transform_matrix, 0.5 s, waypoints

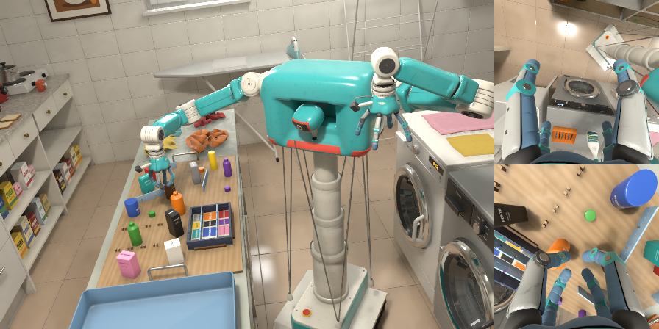R 433 -502 142, 3 -1 -100, -88 -48 -2, 27, tips 0 -20 123, 20 0 123, 0 20 123, -20 0 123. L 328 322 422, 0 0 -100, 0 -100 0, 126, tips 0 73 123, 73 0 123, 0 -73 123, -73 0 123. Base. Camera 1483 644 996, -72 -50 -47, -51 85 -12
right matrix: 0.477 -0.878 0.031 0.433 -0.879 -0.477 -0.005 -0.502 0.019 -0.024 -1.000 0.142; gripper: 0.027; thumb: 0.000 -0.020 0.123; index: 0.020 0.000 0.123; middle: 0.000 0.020 0.123; ring: -0.020 0.000 0.123
left matrix: 1.000 0.000 -0.001 0.328 0.000 -1.000 0.000 0.322 -0.001 0.000 -1.000 0.422; gripper: 0.126; thumb: 0.000 0.073 0.123; index: 0.073 0.000 0.123; middle: 0.000 -0.073 0.123; ring: -0.073 0.000 0.123
base: 0.000 0.000 0.000

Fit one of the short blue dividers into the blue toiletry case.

right matrix: -0.261 -0.965 0.020 0.419 -0.965 0.261 -0.005 -0.564 0.000 -0.021 -1.000 0.142; thumb: 0.000 -0.021 0.123
left matrix: 1.000 0.000 0.000 0.328 0.000 -1.000 0.000 0.322 0.000 0.000 -1.000 0.422
